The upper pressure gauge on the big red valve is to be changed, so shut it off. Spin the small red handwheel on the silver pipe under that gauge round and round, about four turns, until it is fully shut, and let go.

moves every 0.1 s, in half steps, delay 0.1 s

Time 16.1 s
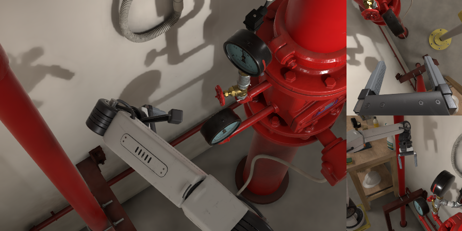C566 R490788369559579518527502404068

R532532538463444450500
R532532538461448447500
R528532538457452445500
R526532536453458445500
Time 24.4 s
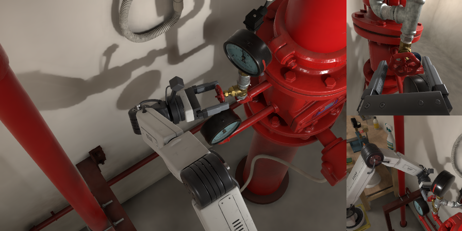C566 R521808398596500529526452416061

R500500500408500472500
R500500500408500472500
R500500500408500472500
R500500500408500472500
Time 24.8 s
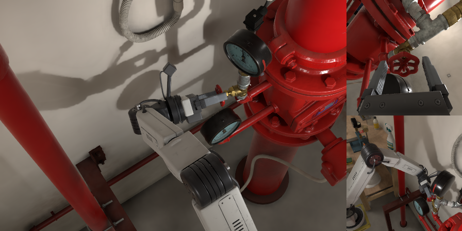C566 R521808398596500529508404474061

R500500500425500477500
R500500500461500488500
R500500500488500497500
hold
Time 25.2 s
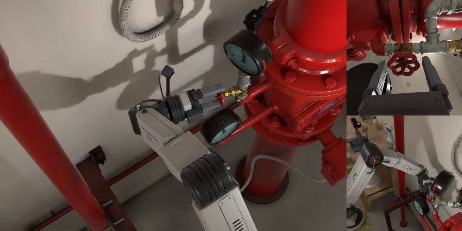C566 R521808398596500529497400508061

hold
R500500500502500500483
R500500500510500503500
R500500500539500512500
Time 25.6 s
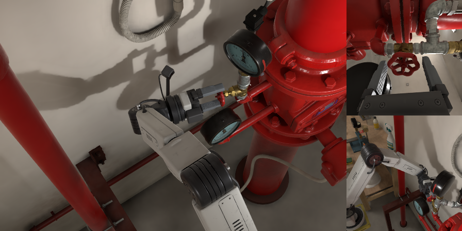C566 R521808398596500529498400507052

R500498500573500523500
R500498500590500528500
R500498500594500528500
R500498500592500528490
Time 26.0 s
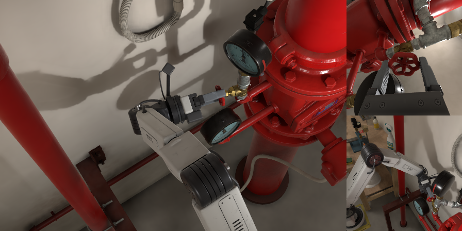C566 R521808398596500529516415449051

R500498500592500528500
R500498500594500528500
R500498500594500530500
R500500500594500530500
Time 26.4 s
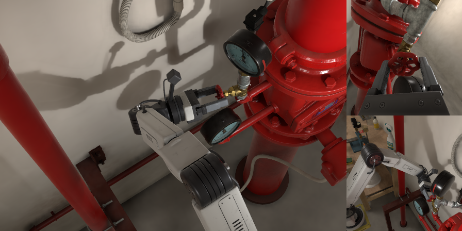C566 R521808398596500529527462412051

R500500500594500528500
R500498500587500525500
R500498500557500518500
R500500500524500507510
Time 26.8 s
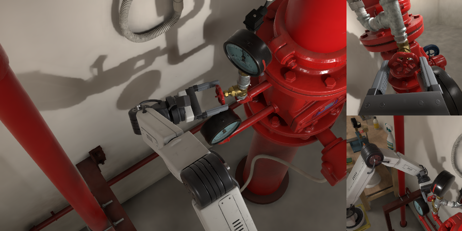C566 R521808398596500529528527408051

hold
R500500500492500498500
R500500500461500488500
R500500500427500477500
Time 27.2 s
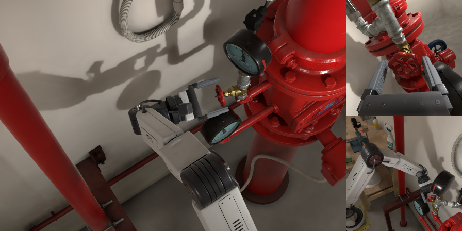C566 R521808398596500529528526408061

R500500500410500472500
R500500500408500472500
R500500500408500472500
R500502500408500472500
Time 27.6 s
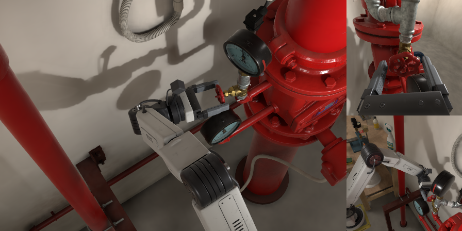C566 R521808398596500530527461412061

R500500500408500472500
R500500500408500472500
R500500500408500472500
R500500500408500472500
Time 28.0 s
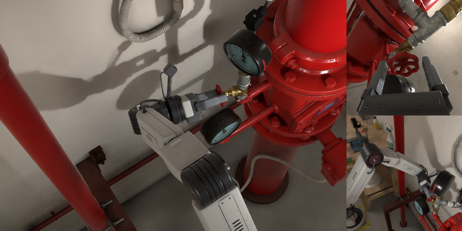C566 R521808398596500529511407466061

R500500500414500473500
R500500500443500482500
R500500500476500493483
R500500500496500500500
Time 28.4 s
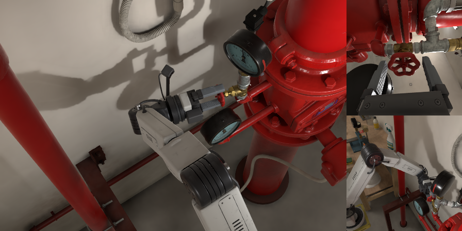C566 R521808398596500529498400507061

R500500500508500502500
R500498500541500513500
R500498500575500523500
R500498500590500528500
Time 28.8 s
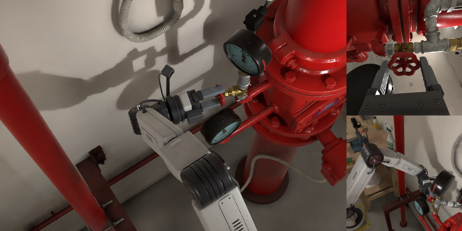C566 R521808398596500529503401489052

R500498500592500528500
R500498500592500528500
R500498500592500530500
R500500500594500530500
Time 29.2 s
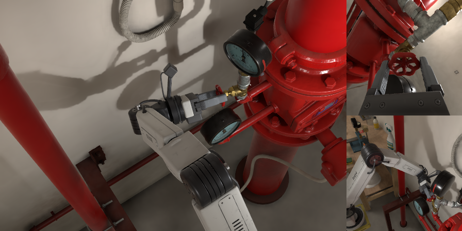C566 R521808398596500529521432430052

R500500500594500528500
R500500500592500528500
R500500500592500528500
R500500500588500528500
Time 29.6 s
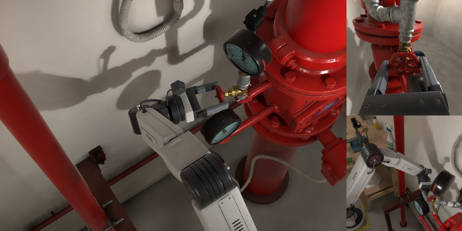C566 R521808398596500529529505404052

R500500500557500518500
R500500500524500507510
R500500500504500502509
R500500500492500498500
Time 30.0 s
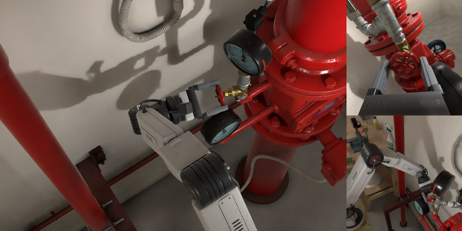C566 R521808398596500529528532409062

R500500500461500488500
R500500500427500477500
R500500500412500472500
R500500500408500472500
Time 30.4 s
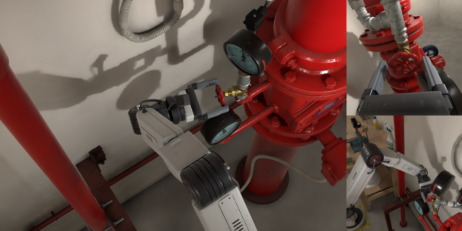C566 R521808398596500529529495404061

R500500500408500472500
R500500500408500472500
R500500500408500472500
R500500500408500472500
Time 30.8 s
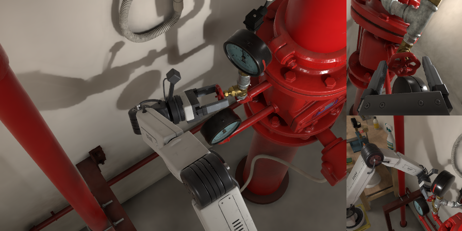C566 R521808398596500529521431431061

R500500500408500472500
R500500500408500472500
R500500500413500475500
R500500500443500482500
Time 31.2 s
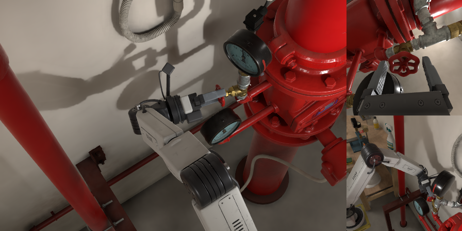C566 R521808398596500529501400498061

hold
R500500500496500500500
hold
hold
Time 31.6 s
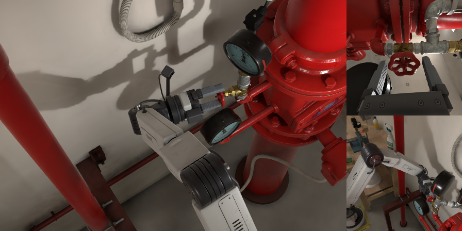C566 R521808398596500529498400508061

R500500500502500500483
R500500500508500502500
R500498500539500510500
R500498500573500523500
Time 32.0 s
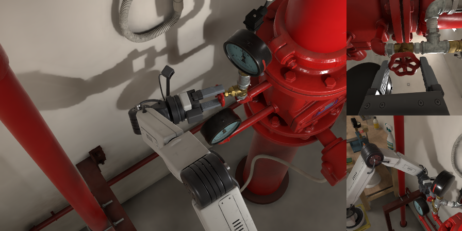C566 R521808398596500529501400496053

R500498500590500528500
R500498500592500528500
R500498500592500528500
R500498500594500528500
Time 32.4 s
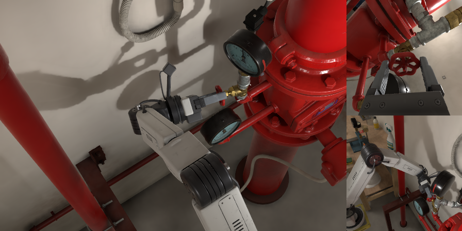C566 R521808398596500529518420443053

R500498500594500528500
R500498500594500528500
R500498500592500528500
R500498500592500528500
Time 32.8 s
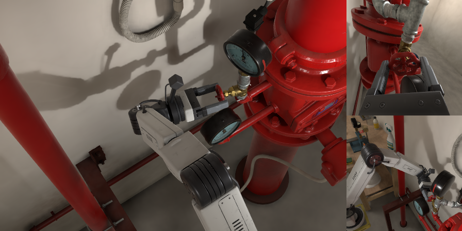C566 R521808398596500529529487405053

R500498500588500528500
R500498500557500518500
R500498500524500507510
R500498500504500502508
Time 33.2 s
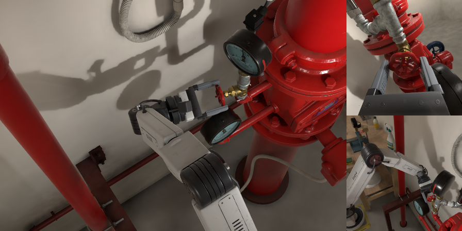C566 R521808398596500529528531409053

R500500500492500498500
R500502500461500488500
R500502500427500477500
R500502500411500474500
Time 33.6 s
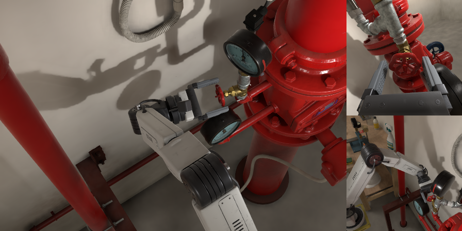C566 R521808398596500529529503404061

R500502500408500472500
R500500500408500472500
R500500500408500472500
R500500500408500472500
